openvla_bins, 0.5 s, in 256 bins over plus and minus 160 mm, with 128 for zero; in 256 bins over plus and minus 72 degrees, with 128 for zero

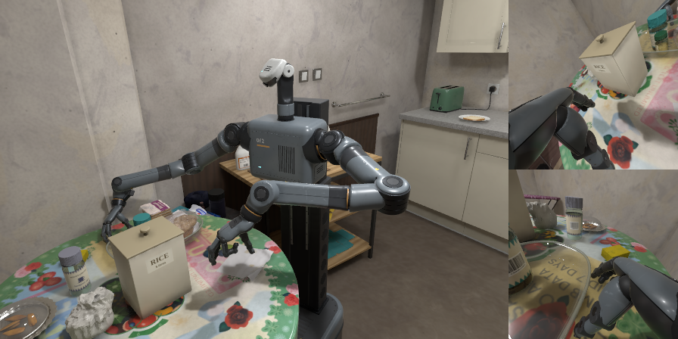R -595 295 1461, 43 90 4, -63 33 -70, 86, tips 17 -4 124, 28 98 125, 6 98 124, -17 99 121. L -66 256 988, 5 93 37, 96 -15 25, 96, tips 17 13 122, 29 -102 125, 6 -107 124, -13 -40 66. Base. Camera 762, -5 -93 -37

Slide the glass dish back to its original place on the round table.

152 129 123 128 128 128 227 128 128 128 128 128 128 128 128 128 128 127 128 128 128 128 128 128 128 255 128 128 128 128 128 128 128 128 128 128 128 128 128 128 128
